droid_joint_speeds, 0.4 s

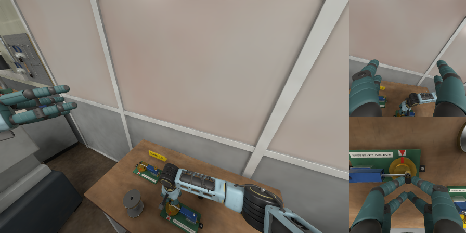R joints 51 12 -78 82 47 -87 6, 451 -9 78, 9 -4 -99, 49 87 1, 9, tips 19 -11 130, 19 13 131, -19 5 131, -19 -6 131. L joints 31 40 31 132 -90 82 -67, 428 259 620, 74 -67 -7, -59 -70 41, 112, tips 19 66 131, 19 -66 131, -19 -66 131, -19 66 131. Torso joints 750. Base. Camera 144 -4 737, 86 -5 -50, -6 -100 0

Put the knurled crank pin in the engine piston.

[0.00, 0.00, 0.00, 0.00, 0.00, 0.00, 0.00, 1.00, 0.000, -0.012, 0.007, 0.000, 0.015, 0.008, 0.000, 0.017, 0.011, 0.000, -0.017, 0.010, 0.00, 0.00, 0.00, 0.00, 0.00, 0.00, 0.00, 0.00, 0.000, 0.000, 0.000, 0.000, 0.000, 0.000, 0.000, 0.000, 0.000, 0.000, 0.000, 0.000, 0.000, 0.000, 0.000, 0.000]
